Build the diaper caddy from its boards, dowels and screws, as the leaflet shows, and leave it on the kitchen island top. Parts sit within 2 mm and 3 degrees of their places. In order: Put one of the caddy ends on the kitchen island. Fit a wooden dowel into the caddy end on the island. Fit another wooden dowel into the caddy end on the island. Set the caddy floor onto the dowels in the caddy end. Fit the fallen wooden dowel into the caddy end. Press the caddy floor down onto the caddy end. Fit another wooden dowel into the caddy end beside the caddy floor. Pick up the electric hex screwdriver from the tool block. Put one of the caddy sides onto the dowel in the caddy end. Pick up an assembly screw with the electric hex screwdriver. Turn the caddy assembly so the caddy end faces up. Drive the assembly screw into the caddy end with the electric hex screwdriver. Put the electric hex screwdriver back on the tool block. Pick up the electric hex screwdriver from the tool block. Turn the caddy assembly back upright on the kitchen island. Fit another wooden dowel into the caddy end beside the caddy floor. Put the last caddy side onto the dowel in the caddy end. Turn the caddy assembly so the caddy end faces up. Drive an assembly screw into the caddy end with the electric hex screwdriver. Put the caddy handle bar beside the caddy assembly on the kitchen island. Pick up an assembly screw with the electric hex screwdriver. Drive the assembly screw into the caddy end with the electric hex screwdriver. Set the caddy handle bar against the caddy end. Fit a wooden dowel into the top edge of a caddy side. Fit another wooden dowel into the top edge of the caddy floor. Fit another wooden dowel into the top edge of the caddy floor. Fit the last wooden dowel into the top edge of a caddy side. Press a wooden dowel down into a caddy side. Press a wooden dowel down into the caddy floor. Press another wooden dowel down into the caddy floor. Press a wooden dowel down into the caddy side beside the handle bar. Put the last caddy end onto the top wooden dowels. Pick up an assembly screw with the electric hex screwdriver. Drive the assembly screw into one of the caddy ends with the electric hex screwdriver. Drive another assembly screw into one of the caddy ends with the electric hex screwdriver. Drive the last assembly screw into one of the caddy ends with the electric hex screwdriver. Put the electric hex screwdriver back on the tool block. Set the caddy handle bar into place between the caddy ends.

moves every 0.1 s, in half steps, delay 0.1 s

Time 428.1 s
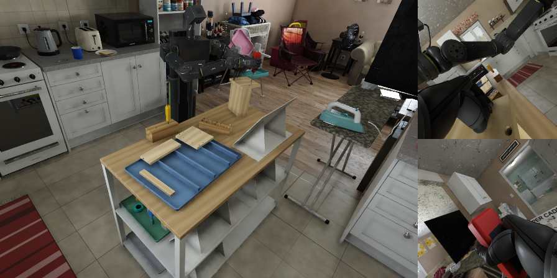C536 R595615644578504563562480424003t521528601i515548597m504538594r489541597l476553592e477644635 L561655656471594481563534570000t518463568i514457605m505464562r492466556l481467551e595652745

hold
hold
hold
hold
R502512494
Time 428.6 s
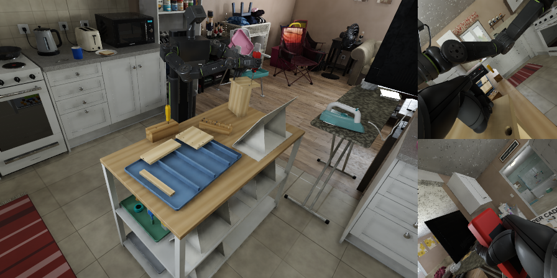C536 R595615644578504563562480424003t521528601i515548597m504538594r489541597l476553592e477644635 L561655656471594481563534570000t518463568i514457605m505464562r492466556l481467551e595652745

R502508494
R502506494
R502504494
hold
hold
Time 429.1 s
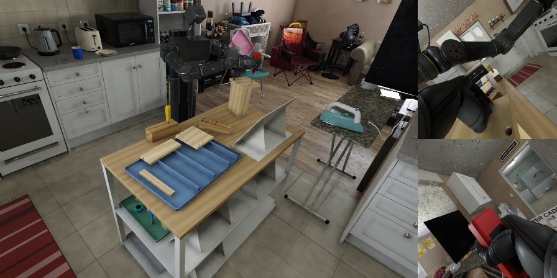C536 R595615644578504563562481424003t521528601i515549597m504538594r489541597l476552592e477644635 L561655656470594481563534569000t518463568i514457605m505464562r492466556l481467551e595652745

R501506496
R499510497 Li500501499
R499512497
R501514498
R502516497
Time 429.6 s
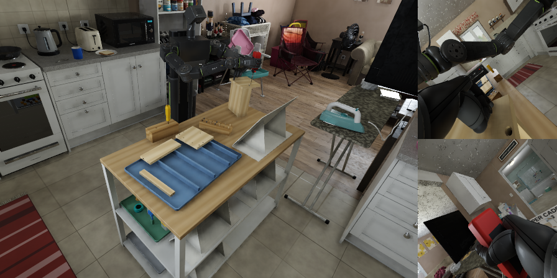C536 R595615644578503563562481424003t521528601i515549597m504538594r489541597l476552592e477644635 L561655656470594481563534569000t518463568i514457605m505464562r492466556l481467551e595652745

hold
hold
hold
hold
R502516494
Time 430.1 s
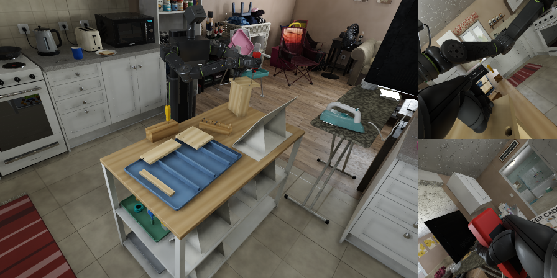C536 R595615644578504563562480424003t521528601i515548597m504538594r489541597l476552592e477644635 L561655656471594481563534570000t518463568i514457605m505464562r492466556l481467551e595652745

R502518494
hold
hold
hold
hold
